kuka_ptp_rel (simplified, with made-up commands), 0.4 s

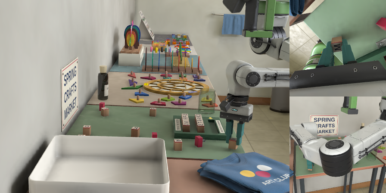R joints -121 79 92 109 -79 -91 128, 501 377 36, 1 0 -100, 90 -43 0, 24. Torso joints 325. Base. Camera 769 1767 508, 2 -97 -24, -100 -3 3

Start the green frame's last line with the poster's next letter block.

PTP_REL {A1 1.31, A2 0.24, A3 -4.56, A4 7.28, A5 -2.54, A6 -5.56, A7 -40.53}
GRIP(0.0)
SET_torso({t1 1.2})
